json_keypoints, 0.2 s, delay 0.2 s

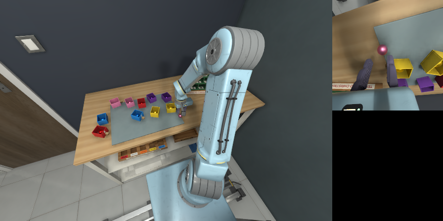R 447 -74 73, -1 0 -100, 0 100 0, 35. Base. Camera 14 160 626, 63 -21 -75, -32 -95 0
{"arm": {"points": [447.5, -74.1, 193.0, 446.7, -101.2, 72.9, 447.0, -46.4, 73.0]}, "base": [0.0, 0.0, 0.000]}

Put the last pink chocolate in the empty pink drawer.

{"arm": {"points": [447.6, -72.8, 173.1, 447.8, -101.4, 53.3, 447.6, -46.5, 52.8]}}
